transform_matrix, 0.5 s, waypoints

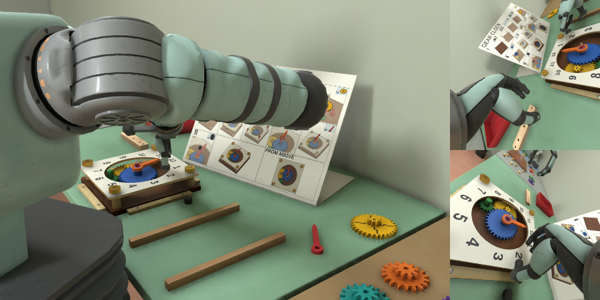R 451 -13 75, 1 0 -100, 83 56 1, 23, tips 14 14 90, 13 63 92, 6 36 63. L 589 251 153, 0 -1 -100, -53 85 -1, 40, tips 13 -13 104, 20 -66 105, 5 -65 105. Base. Camera -313 -547 461, 84 42 -36, 44 -90 -2
right matrix: -0.555 0.832 0.006 0.451 0.832 0.555 0.004 -0.013 -0.001 0.007 -1.000 0.075; gripper: 0.023; thumb: 0.014 0.014 0.090; index: 0.013 0.063 0.092; middle: 0.006 0.036 0.063
left matrix: -0.848 -0.530 0.003 0.589 -0.530 0.848 -0.009 0.251 0.003 -0.009 -1.000 0.153; gripper: 0.040; thumb: 0.013 -0.013 0.104; index: 0.020 -0.066 0.105; middle: 0.005 -0.065 0.105
base: 0.000 0.000 0.000

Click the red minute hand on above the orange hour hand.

right matrix: -0.733 0.680 0.000 0.425 0.680 0.733 0.000 -0.138 0.000 0.000 -1.000 0.059; gripper: 0.022
left matrix: -0.848 -0.531 0.003 0.589 -0.531 0.848 -0.008 0.251 0.002 -0.008 -1.000 0.153; middle: 0.005 -0.066 0.105
